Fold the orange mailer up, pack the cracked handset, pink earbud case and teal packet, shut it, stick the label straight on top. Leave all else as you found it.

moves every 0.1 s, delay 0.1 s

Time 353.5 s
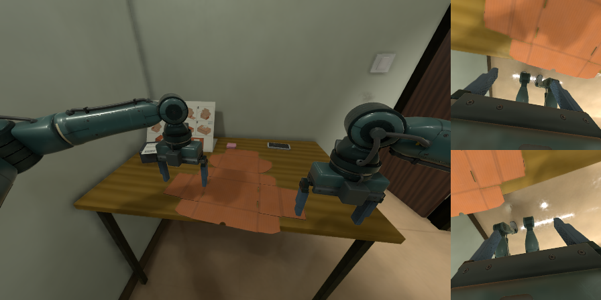C530 R558575306500600501598500482110e621532266 L472577336500600500598500482110e403532305 E511529

hold
R500498500 L500498500
R500493500e500493500 L500492500e500492500
R500485500e500484500 L500485500e500484500
R500478500e500478500 L500478500e500478500
R500473500e499476500 L500474500e500477500
R500474500e499477500 L500474500e501477500
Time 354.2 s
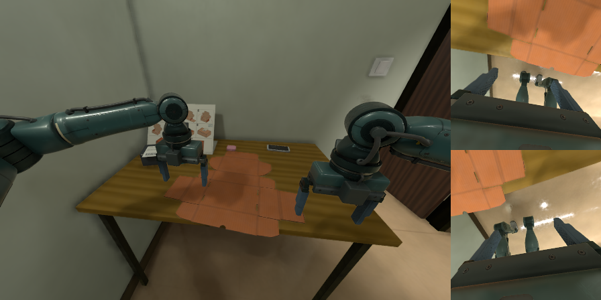C530 R559575306500600501598500482110e621531266 L472576336500600501598500482110e404530305 E511529

R500478500e500480500 L500479500e500480500
R500481500e500480500 L500481500e500481500
R500480500e500480500 L500480500e500480500
R500480500e500481500 L500480500e500480500
R500481500e500481500 L500481500e500481500
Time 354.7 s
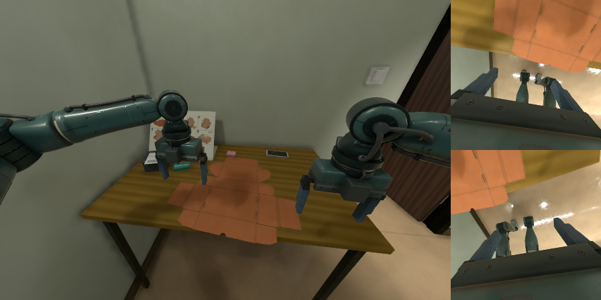C530 R558573306500600501598500482110e621530266 L472575336500600501598500482110e404530305 E511529

R500482500e500481500 L500482500e500481500
R500482500e500481500 L500482500e500481500
R500482500e500482500 L500482500e500482500
R500483500e500482500 L500483500e500483500
R500489500e501485500 L500489500e499485500
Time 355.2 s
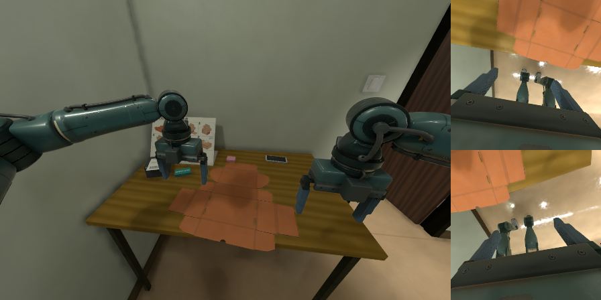C530 R558573306500600501598500482110e621530266 L472575336500600501598500482110e404530305 E511529

R500495500 L500495500
hold
hold
hold
hold
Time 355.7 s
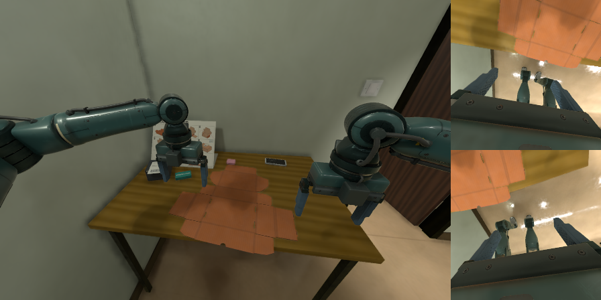C530 R558575306500600501598500482110e621532266 L472577336500600500598500482110e403532305 E511529

B502500501
B511502503
B525505507
B541509511
B551511514
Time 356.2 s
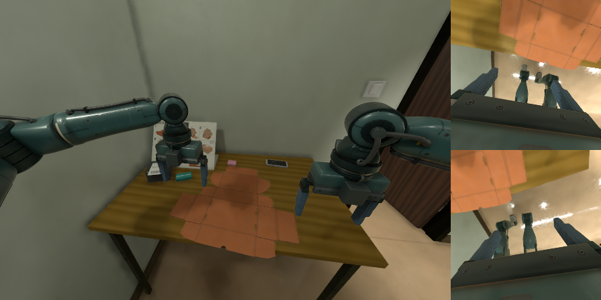C529 R558575306500600501598500482110e621532270 L472576336500600501598500482110e403532308 E511529

B557513515
B555512514
B547510512
B536507510
B520504506
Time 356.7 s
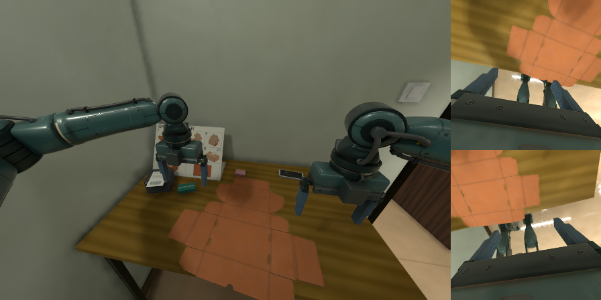C530 R558575306500600501598500482110e621532267 L472577336500600500598500482110e403532306 E511529

hold
hold
hold
hold
hold
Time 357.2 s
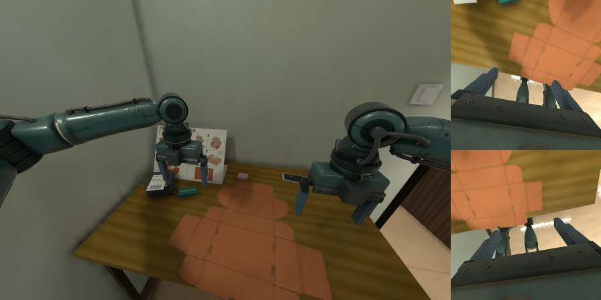C529 R558575306500600501598500482110e621532266 L472576336500600501598500482110e403532305 E511529

hold
hold
R499520492500501500460 L508518488500501498460
R499540485500502500460 L516537477499502497460
R499550481500503500460 L519546470498503496460
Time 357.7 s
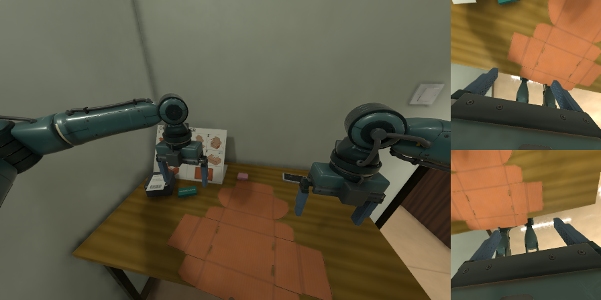C530 R558580304500600501598500481102e623536265 L474581333502600500598499481103e403535306 E511529

R499547482500503500460 L519544471499503495460
R499548481499503500460 L519545470499503495460
R499548481499503500460e504518494 L519545471499502495460e504517504
R499549481500503500460e502510497 L520545470498503496460e508519505
R498549481500503500460e502521496 L520545470499503496460e510522506
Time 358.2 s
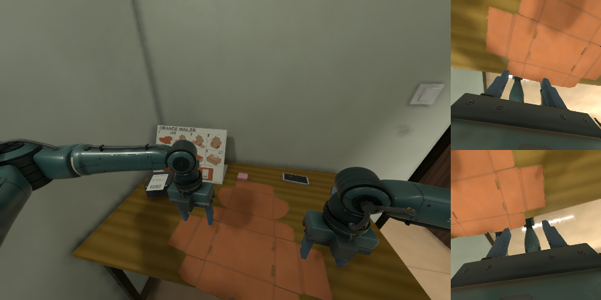C530 R558606295500600500597500475057e625545262 L484605318509600498597490476058e405545308 E511529

R498548482500502500460 L519545471499503495460
R499548484500502500460 L517546474499502496460
R499546489500502500466 L513547480499502497464
R499543493 L508546487499501498500
R500538497 L504541494
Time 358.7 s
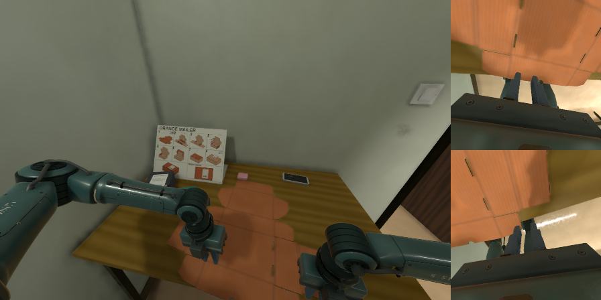C530 R557631287500600500596500471012e624559261 L493629305516599495595484472013e411559310 E511529

R501530499 L501533498500500499500e505514499
R500521499 L500523500
R499514500 L499515500
R500510501 L499510500
R500507500 L500507501
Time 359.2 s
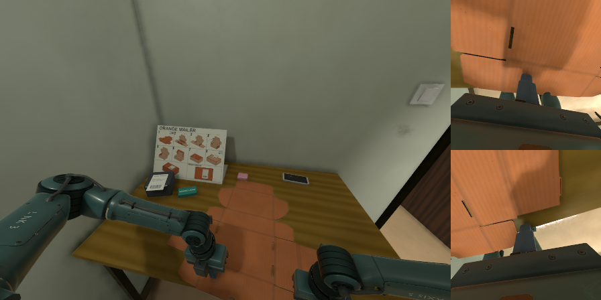C530 R557643287500600500596500471000e623564261 L493643304517598495594483472000e412565309 E511529

R500507500 L500506501
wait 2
R498506501 L500507499
R495504502 L500508498
R491504503
R487504504
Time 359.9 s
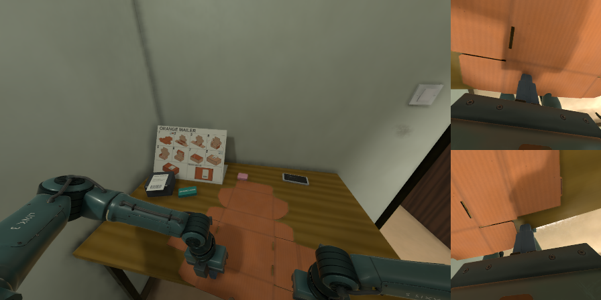C529 R557643287501600500596499471000e622564263 L493643304517599496594483472000e412565310 E511529

R487501504
R491496503
R495490502
R494483503
R490477504
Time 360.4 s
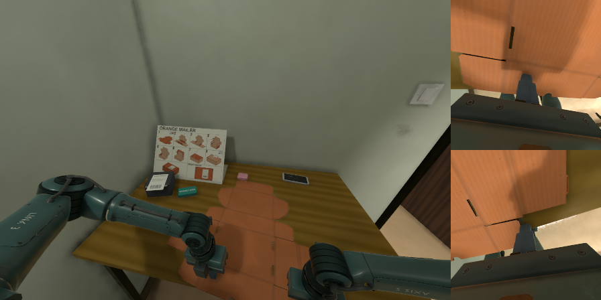C529 R554641288502600500596498471000e621563265 L493643304516599496594483472000e412565309 E511529

R486474505
R479475507501500504500e492490513
R473480509502500506500
R468489511502499507500
R465498512503499508500
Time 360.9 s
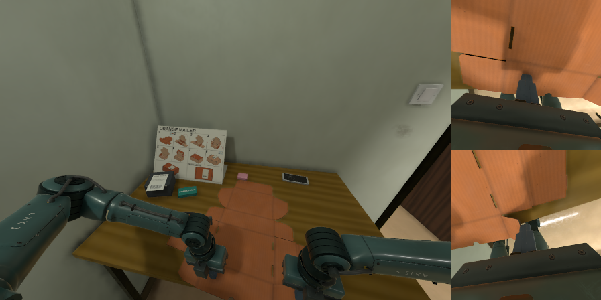C529 R546629290497600501596503471000e617560271 L493643304517599496594483472000e412565309 E511529

R468503510502500508500
R471507509502500507500 L500508498
R474513508502500506500
R477517507502500505500
R483520506501500503500
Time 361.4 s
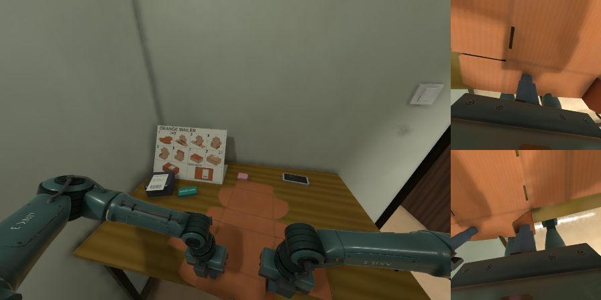C529 R531633295486599504595515472000e610566276 L493643304517599496594483472000e413565309 E511529

R487521504 L499506498
R491518503 L491494501499500501500
R495513502 L480483504500500503500
R498509501 L468482509501500504500
R500507500 L459490512502500506500
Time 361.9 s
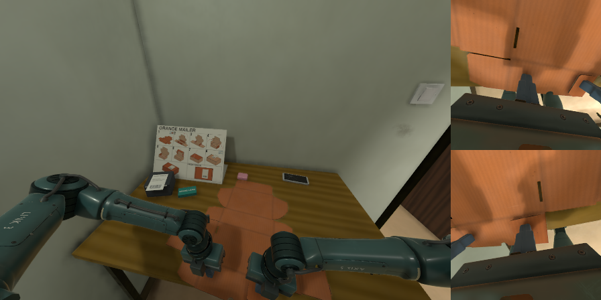C530 R525641296484599505595517472000e606571278 L488639305514599496595485472000e406561307 E511529

R500508500 L454498514502500507500
L454500514502500507500e476487484
L457506513502500507500
L465512511501500506500
L477515507500500504500
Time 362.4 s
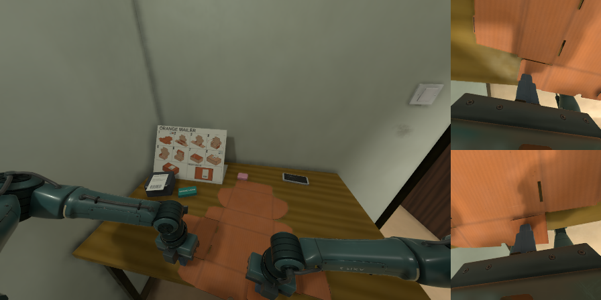C529 R525641296484599505595517472000e606571278 L465639312502600500596498471000e394556299 E511529

L491514503500500502500
L501513501
L505510499
L508506498
L511505497
